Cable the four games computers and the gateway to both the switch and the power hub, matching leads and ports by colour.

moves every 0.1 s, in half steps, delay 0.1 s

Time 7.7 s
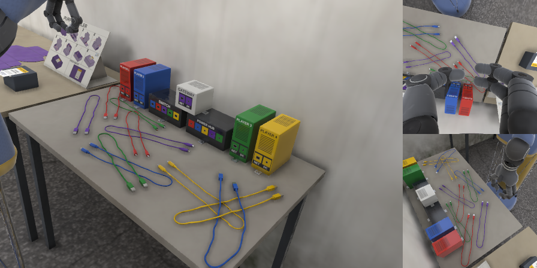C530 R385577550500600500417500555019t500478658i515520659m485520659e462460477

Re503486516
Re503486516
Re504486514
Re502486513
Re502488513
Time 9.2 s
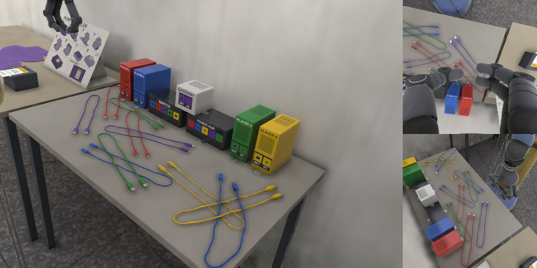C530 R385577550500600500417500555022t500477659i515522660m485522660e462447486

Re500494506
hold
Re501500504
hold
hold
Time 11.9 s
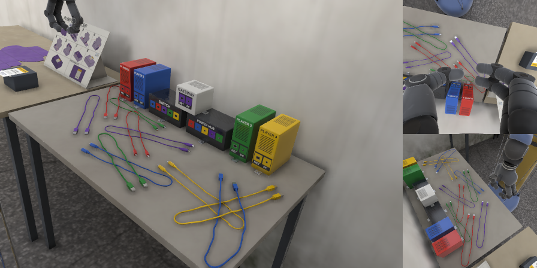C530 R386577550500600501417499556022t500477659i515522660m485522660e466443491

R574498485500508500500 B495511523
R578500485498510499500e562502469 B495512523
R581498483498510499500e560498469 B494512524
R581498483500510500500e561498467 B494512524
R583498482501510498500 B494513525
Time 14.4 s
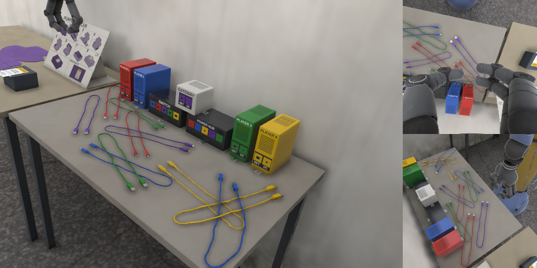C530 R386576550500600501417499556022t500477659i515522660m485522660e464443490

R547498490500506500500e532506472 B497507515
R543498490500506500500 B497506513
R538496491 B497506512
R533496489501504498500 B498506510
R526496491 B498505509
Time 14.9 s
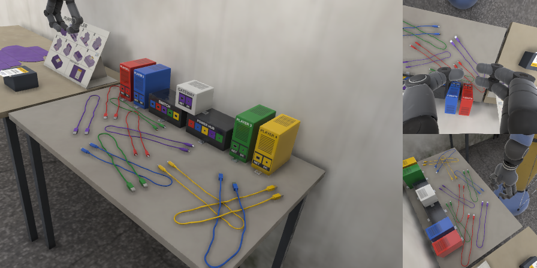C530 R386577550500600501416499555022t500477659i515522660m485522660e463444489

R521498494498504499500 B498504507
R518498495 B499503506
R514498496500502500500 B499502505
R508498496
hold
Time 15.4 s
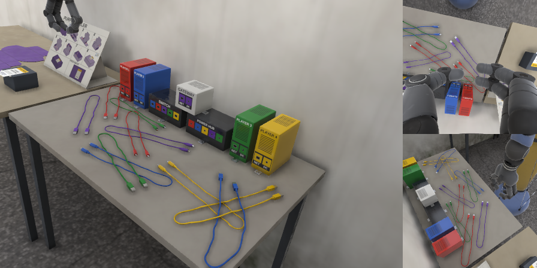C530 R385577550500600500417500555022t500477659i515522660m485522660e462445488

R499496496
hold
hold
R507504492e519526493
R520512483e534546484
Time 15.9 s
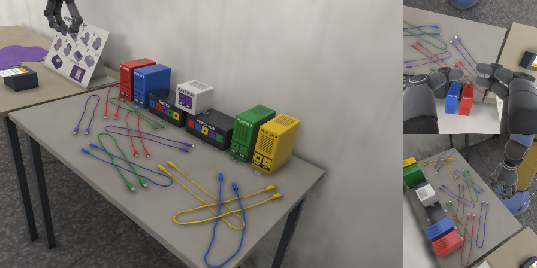C530 R386577550500600500417500555022t500477659i515522660m485522660e462445488

R541526469500502500500e547550471
R558536462500504500500e556542457
R574544450500504500500e564540443
R585548443500504500500e567542433
R591542438e571542422
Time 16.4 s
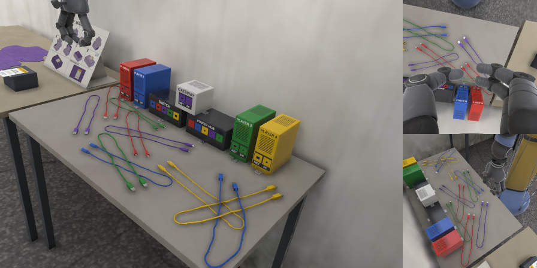C530 R400586541500600500418499557022t500477659i515522660m485522660e474455479

R594538435501504498500e569540415
R596534436501504498500e567542408
R598534436500504500500e565544401
R596534436500504500500
R593536437499504497500
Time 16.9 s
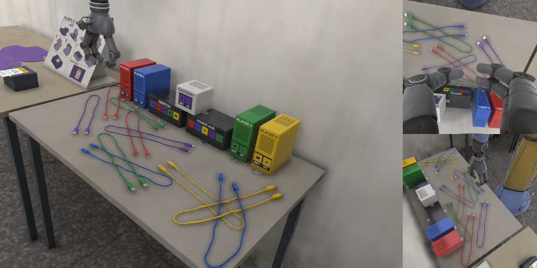C530 R426597525499600501420499560022t500477659i515522660m485522660e492465455

R585544443499504497500e546562407
R577554449501504498500e538564413
R572570449501504498500e527556429
R569580454501504498500e520542441
R558578462500504500500e514532456
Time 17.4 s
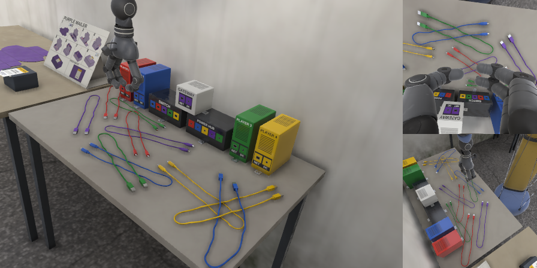C530 R447612511500600500422500563022t500477659i515522660m485522660e503480432

R548570467500504500500e510524468
R535552475e507522477
R522532482e506516481
R509512490e505512489
Re502504494
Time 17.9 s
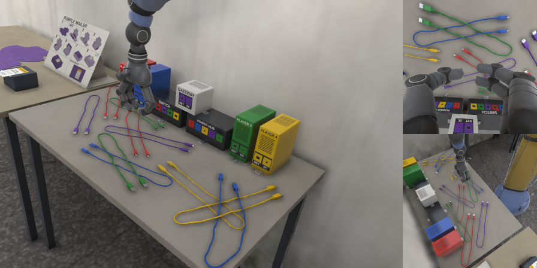C530 R458627504500600500423500564022t500477659i515522660m485522660e506486424

hold
hold
hold
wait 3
R496496499
hold
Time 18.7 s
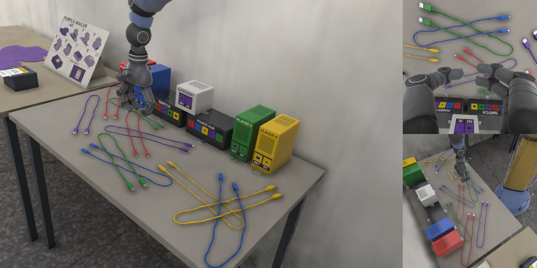C530 R458627504500600500423500564022t500477659i515522660m485522660e506486423

R497496497
R497496497
hold
hold
R508502502500506500500
R521512507500512500500
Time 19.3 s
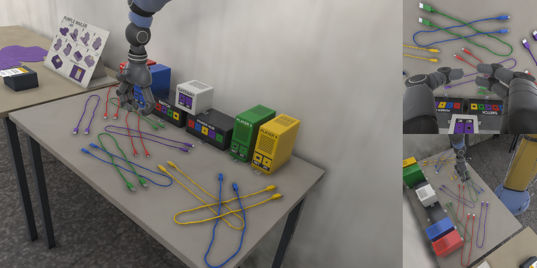C530 R458627504500600500424500564022t500477659i515522660m485522660e506486424

R541526515500524500500
R562540524501536498500
R582550532501546498500
R594558536501552498500
R599560537503554499500e490522532
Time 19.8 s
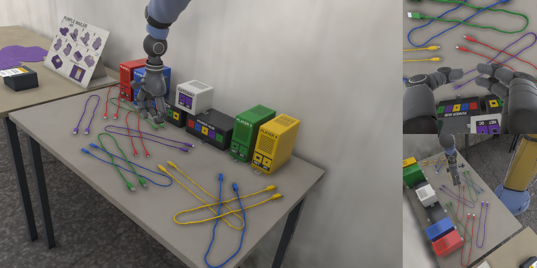C530 R473637511500600499446501584022t500477659i515522660m485522660e505488427

R597560537503554499500
R590556533503552499500
R577548528503544499500
R555536519501532498500
R534520513501520498500e490524518
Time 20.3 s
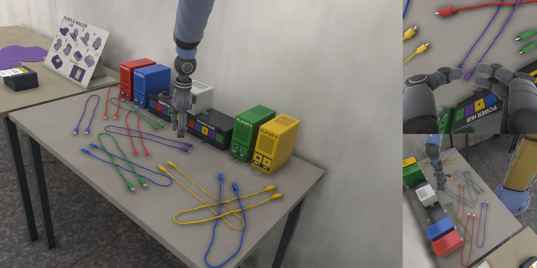C530 R497652519499600499487501599022t500477659i515522660m485522660e502493436

R515506505503510499500
R505502497503504499500
hold
hold
hold
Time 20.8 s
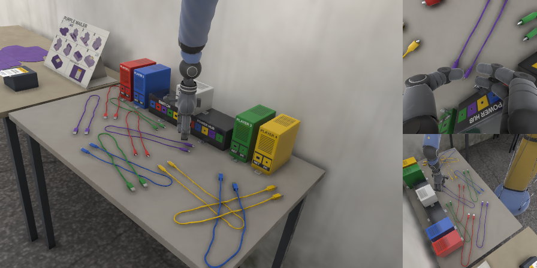C530 R500655521500600500493500600022t500477659i515522660m485522660e501496438

R497496491499506502500t500497500i500503500m500503500
R495496482498514506500t500489500i500512500m500512500
R492498472499522510500t500485506i500519511m500519511e507516479
R490498465498528514500t500484512i500518513m500518513
R489500461497532516500t500489511
R490498463495532515500
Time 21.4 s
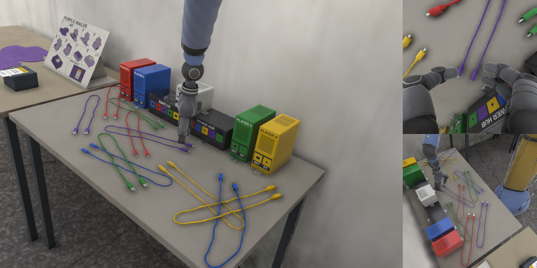C530 R498655516494600499507501600054t500462665i515539669m485539669e503497433

R488500465495530515500t500496503
R488500465493530515500
R493502470494524513500t500500499
R495506477497518510500
R495510488t500501499
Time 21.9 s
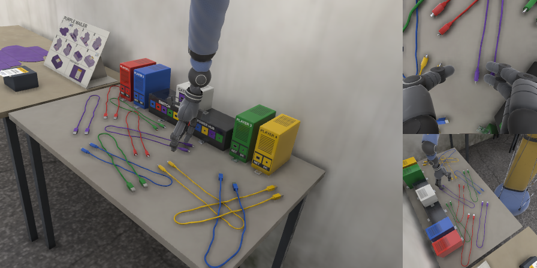C530 R496656508480598498533509594066t500455672i515543673m485543673e504497427

R496512492
R494508492500500500500
R492504485
R490500480
R489498474
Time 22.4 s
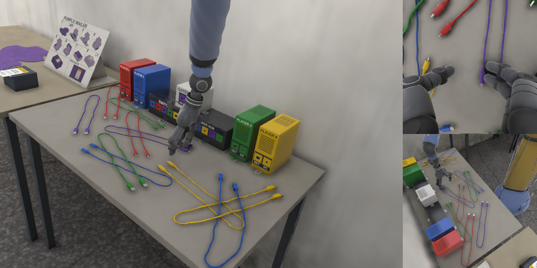C530 R495659505478598498537510593065t500456671i515543673m485543673e505498426

R488496471
R489492474
R492482485
R495470494
R498468499
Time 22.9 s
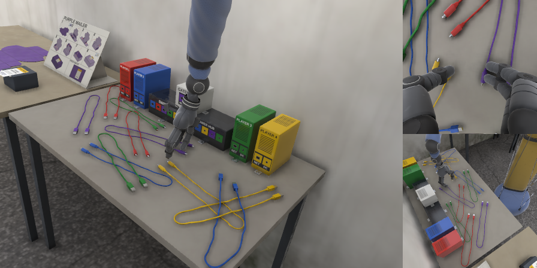C530 R493658499478598499537509593065t500456671i515543673m485543673e506497420

R498472499
R498482499
hold
hold
hold
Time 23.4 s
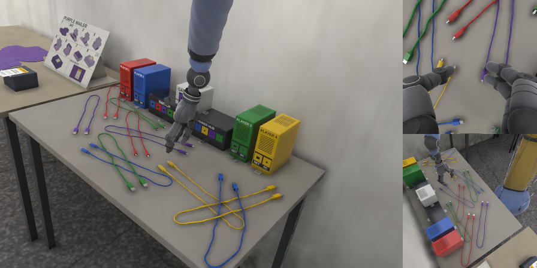C530 R493653500478598499537509593065t500456671i515543673m485543673e507495418

R499494502501498496500t500505495i500491487m500491487
R503490505500496492500t500512487i500488487m500488487
R507482511502492486500t500511489i500489490m500489490
R510478516503488482500t500507493i500490497m500490497
R511476518503486478500i500494499m500494499
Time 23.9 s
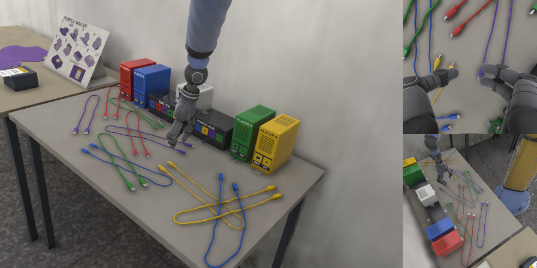C530 R494651502485599499533506594041t500467660i515531660m485531661e507495418

R511476518503486478500t500502500i500495500m500495500
R508480515502488482500t500504500i500495500m500495500
R506486508502492488500t500507500
Rt500504499i500499499m500499499
Rt500509496i500495497m500495497
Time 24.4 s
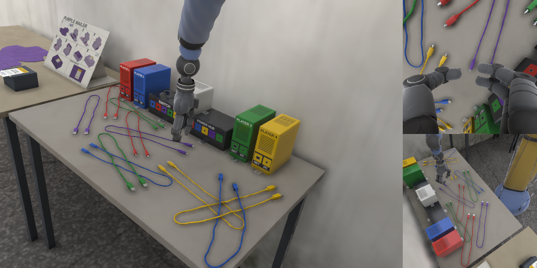C530 R497647505500600500524500597027t500474659i515523660m485523660e506494419

Rt500500499i500499500m500499500
Rt500504498i500494498m500494498
Rt500499502i500501501m500501501
Rt500504499i500497499m500497499
Rt500499502i500503502m500503502
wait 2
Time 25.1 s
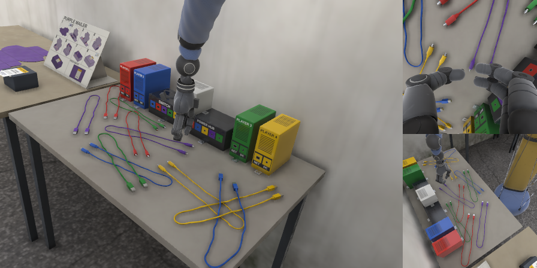C530 R497647506500600500524500597019t500478657i515520659m485520659e506494419

R496506501501496498500
R492516504501490498500
R489534507500484500500
R486548510500478500500e487514548
R487554508500478500500e485516554
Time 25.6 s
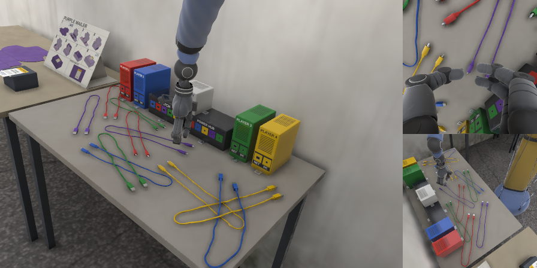C530 R496653507500600500516500599022t500477658i515522660m485522660e506496422

R489550509500482500500
R493544502500490500500
R496536499
R497526497
R497520497
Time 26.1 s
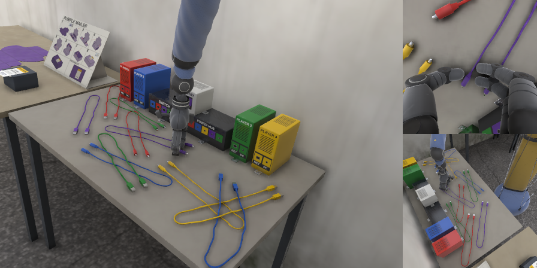C530 R494665509500600499505501600022t500477658i515522660m485522660e503500432

R499512497
R499512497
hold
hold
Ri500501502m500501502
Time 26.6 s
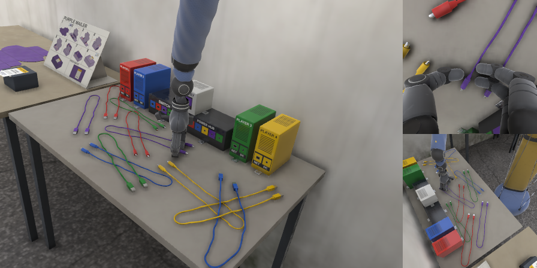C530 R494666509500600500506500600022t500477658i515521659m485521659e502501433

Rt500500502
hold
Ri500502503m500502503
hold
Rt500500502
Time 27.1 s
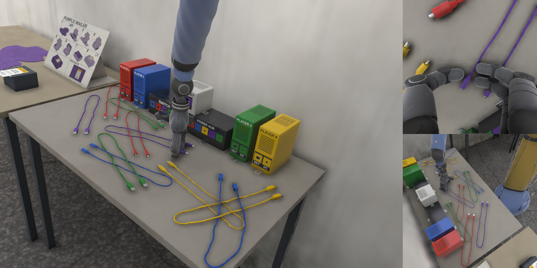C530 R494666509500600500506500600021t500477658i515521659m485521659e502501433

Ri500503503m500503503
Rt500504502i500498502m500498502
R495506496t500505501i500496501m500496501
R495500496
R495500494t500504500i500496500m500496500
Ri500496500m500496500
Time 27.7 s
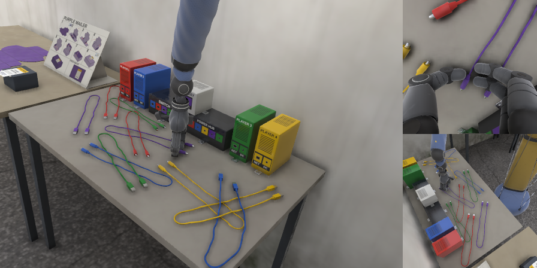C530 R494666509500600500506500600014t500481658i515517660m485517660e502501433

Rt500503501i500496501m500496501
Rt500503501i500496501m500496501
Rt500503501i500496501m500496501
Rt500504500i500495500m500495500
Rt500504500i500495500m500495500
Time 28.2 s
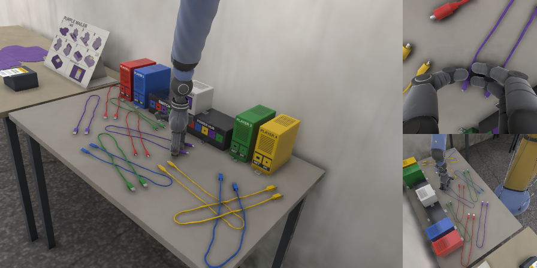C530 R494666509500600500506500600004t500486659i515512660m485512660e502501433

Rt500499500i500495500m500495500
Ri500495500m500501500
Ri500495500
R497496495i500495500
R497492495t500503499i500499499m500497499
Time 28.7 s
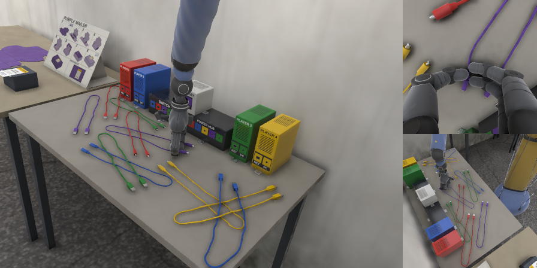C530 R494666509500600500506500600000t500486658i515506660m485510660e502501433

R499484497
R498476499t500504498i500500499
R498468499
R497462497
R499460497t500503499i500498499m500497499
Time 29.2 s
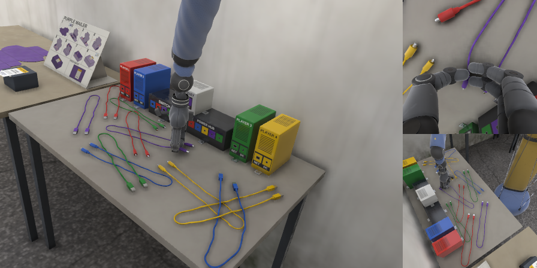C530 R494661509500600500506500600000t500487658i515506660m485508659e503499430

R499462497
R498470499
R498478499t500503498i500497499m500497499
R498486499t500502499i500498499
hold
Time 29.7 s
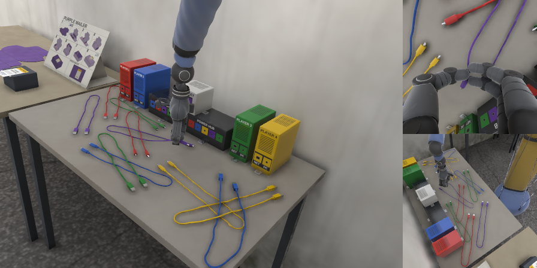C530 R494654509500600500506500600000t500488658i515505660m485507659e505497426

hold
hold
R499494496503492499500
R502488492503482499500t500503498i500498499
R507480490503466499500
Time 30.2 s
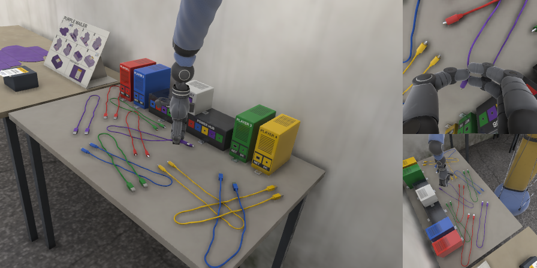C530 R494654508501600501502499600000t500488658i515505660m485507659e505497425

R510474488503452497500t500504498i500497499m500497499
R513470485504440495500
R516466484504432495500
R518472483502428494500t500503499i500498499m500498499
R521480481502426492500m500497499
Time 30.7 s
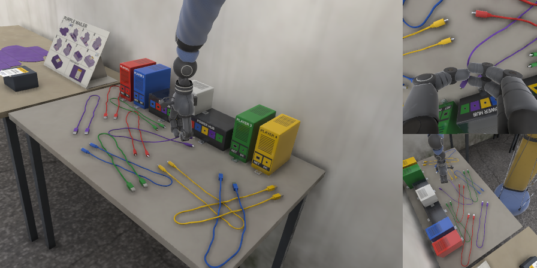C530 R498647505503600504454498589000t500488658i515505660m485507660e507494417

R521494479502426492500t500504498
R521506479502428492500i500497498
R524518484500436492500t500503498i500498499
R526524491500448492500
R523526501502464494500
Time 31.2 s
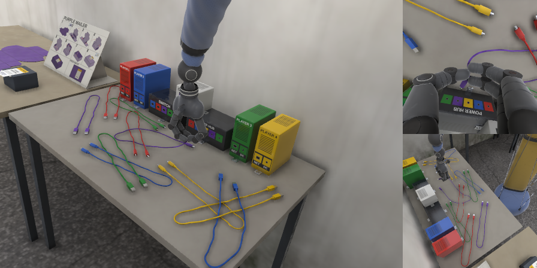C530 R504649501506599508411502545000t500488659i515505660m485507660e508493410

R518524508501478496500
R512518508501490498500e497504529
R506510506
hold
R501498498
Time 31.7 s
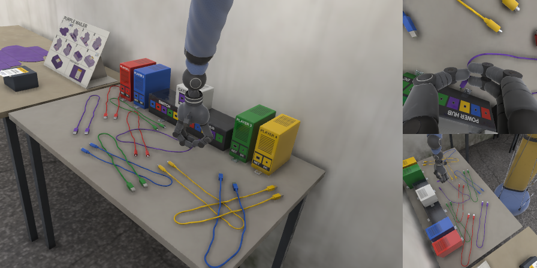C530 R509655503507599509405504532000t500488659i515505660m485507660e507494414

R499496497t500504498i500497499
Ri500497498m500496498
Rt500505497
Ri500496498m500495498
Rt500506497i500496498
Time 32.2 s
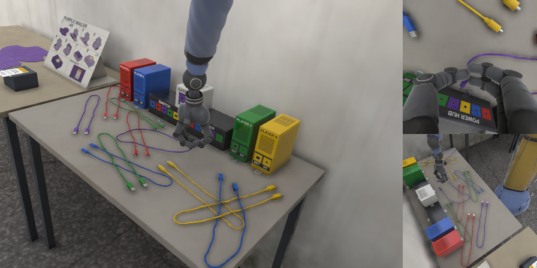C530 R509655503507599509406504533000t500488659i515505660m485507660e507494414

Rt500506496m500495497
Rt500507496i500495497m500494497
hold
R498496499
R505496506500498500500
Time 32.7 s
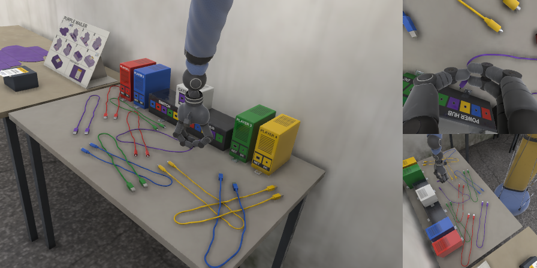C530 R509655503507599509406504533000t500489659i515504660m485507660e507494415

R514496517501496498500
R526496531501494498500
R533496542499494497500
R531496541499496497500
R525496533501496498500
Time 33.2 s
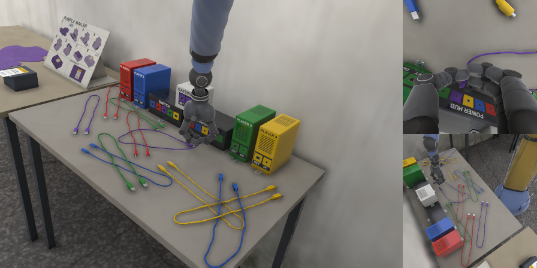C530 R514655511508599509404505529000t500489659i515504660m485507660e506495420

R519498521
R512498514
R508498509
R505498506503500497500
R503500505506500494500
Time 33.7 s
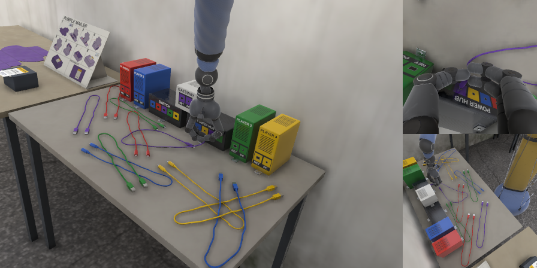C530 R519655516508599510404505528000t500489659i515504660m485507660e505496425

R505498504509500490500t500508495i500495497m500493496
R505496504511502491500t500509494i500493496m500492495
R505494504511502493500t500508495i500494497m500492496
Rt500508495
Rt500509494i500493496m500491495
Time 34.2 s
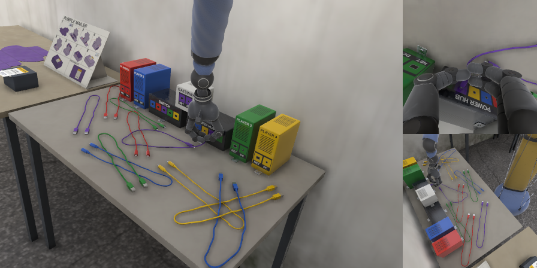C530 R519655517514598517405509528000t500489659i515504660m485508661e506496422

Rm500490495
Rt500510494i500492496
Rt500510493i500492495m500489494
Rt500511493i500491495
R503494503503500497500m500488494
R506494506506500494500t500511492i500490494m500488493
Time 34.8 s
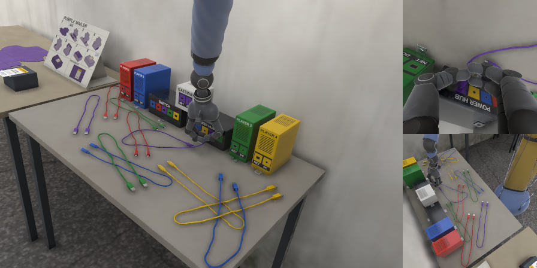C530 R519655517514598517404509528000t500490659i515504660m485508661e506496422

R510494509t500512492m500487493
R512494514505502497500i500489494
R515492519t500513491m500486492
R519494521
R517494518i500488493m500485492
